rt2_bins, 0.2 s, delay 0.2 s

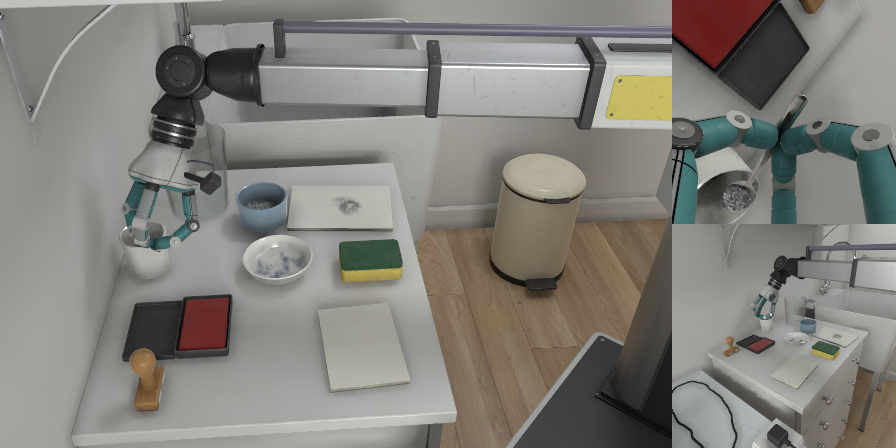R 680 -624 108, 54 12 -84, 77 -47 43, 4, tips 0 -14 132, 5 4 132, -8 5 132. Camera 1058 67 699, -60 -53 -60, -66 75 -1

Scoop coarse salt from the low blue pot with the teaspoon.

0 128 125 139 145 115 120 255 128 128 128 128 128 128 128 128 128
